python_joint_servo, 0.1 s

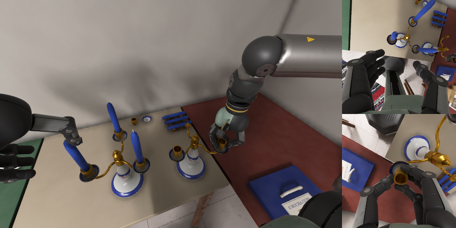R joints 143 63 -128 135 -83 24 120, 375 -312 208, -1 1 -100, 82 58 0, 23, tips 0 -17 143, 23 12 146, 0 24 146, -23 -6 141. L joints 156 43 -95 137 -73 43 -70, 350 119 402, 32 -13 -94, 9 -98 17, 64, tips 0 42 145, 23 -40 147, 0 -40 147, -23 -40 147. Torso joints 686. Base. Camera 132 -30 621, 71 -25 -66, -34 -94 0
right.servo_j([2.496, 1.107, -2.226, 2.349, -1.448, 0.418, 2.092])
right.gripper.move(0.023)
right.move_thumb(0.000, -0.017, 0.143)
right.move_index(0.023, 0.012, 0.146)
right.move_middle(0.000, 0.024, 0.146)
right.move_ring(-0.023, -0.006, 0.141)
left.servo_j([2.726, 0.752, -1.658, 2.383, -1.275, 0.744, -1.226])
left.gripper.move(0.064)
left.move_thumb(0.000, 0.042, 0.145)
left.move_index(0.023, -0.040, 0.147)
left.move_middle(0.000, -0.040, 0.147)
left.move_ring(-0.023, -0.040, 0.147)
torso.move(0.686)
base.move(0.000, 0.000, 0.000)

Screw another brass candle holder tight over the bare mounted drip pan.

right.servo_j([2.494, 1.104, -2.224, 2.348, -1.448, 0.417, 2.109])
right.gripper.move(0.008)
right.move_thumb(0.000, 0.004, 0.133)
right.move_index(0.023, -0.001, 0.141)
right.move_middle(0.000, 0.006, 0.141)
left.servo_j([2.726, 0.752, -1.658, 2.382, -1.276, 0.743, -1.227])
left.move_middle(0.000, -0.041, 0.147)
left.move_ring(-0.023, -0.039, 0.147)
